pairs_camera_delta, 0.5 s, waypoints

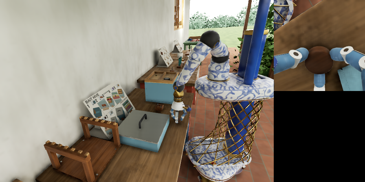R 290 202 1092, 7 93 37, -99 11 -9, 36, tips 0 -26 146, 22 13 146, -23 13 146. Base. Camera 649, -8 -92 -38

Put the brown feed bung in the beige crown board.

position x=-18 y=-163 z=-32 rotation rx=+0.4 ry=+2.0 rz=+0.8 grip=-14 thumb thumb_x=+0 thumb_y=+8 thumb_z=-3 index index_x=-9 index_y=-6 index_z=-4 middle middle_x=+10 middle_y=-6 middle_z=-4 | base forward=+0 left=+0 turn_left=+0.0
